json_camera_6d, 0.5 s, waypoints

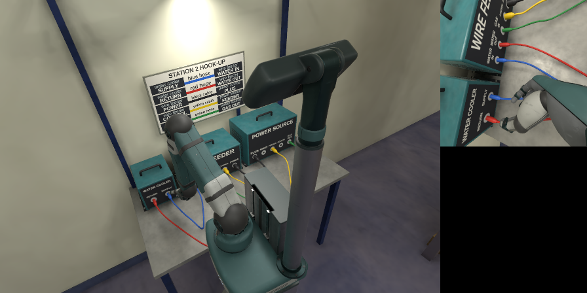R -241 254 1264, -81 15 57, 57 41 71, 24, tips 15 19 125, 15 74 125, 7 43 74. Base. Camera 1977, -10 -80 -59
{"arm": {"position": [-0.241, 0.254, 1.264], "rotation": [0.130, -0.901, 0.415, 0.574, 0.409, 0.709], "gripper": 0.024, "thumb": [0.015, 0.019, 0.125], "index": [0.015, 0.074, 0.125], "middle": [0.007, 0.043, 0.074]}, "base": [0.000, 0.000, 0.000]}

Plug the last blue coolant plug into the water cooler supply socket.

{"arm": {"position": [-0.230, 0.245, 1.218], "rotation": [0.120, -0.901, 0.417, 0.570, 0.406, 0.714], "gripper": 0.024, "thumb": [0.015, 0.019, 0.125], "index": [0.015, 0.074, 0.125], "middle": [0.007, 0.043, 0.075]}, "base": [0.000, 0.000, 0.000]}
